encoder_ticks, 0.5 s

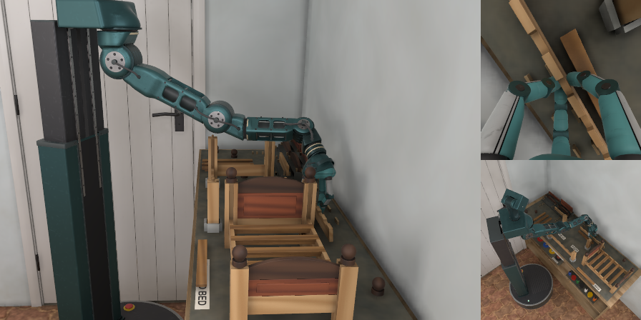R joints -12 56 35 -47 -64 -122, 708 27 52, 9 -22 -97, -78 58 -21, 6, tips 0 -8 151, 15 9 153, -7 4 151. Torso joints 672. Base. Camera 863 -1206 580, -30 91 -30, 95 32 2
1908,2681,2447,1513,1319,663,6,0,-8,151,15,9,153,-7,4,151,672,0,0,2048

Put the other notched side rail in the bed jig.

1908,2677,2458,1516,1314,657,0,1,-1,147,-7,-3,140,6,3,145,727,0,0,2048
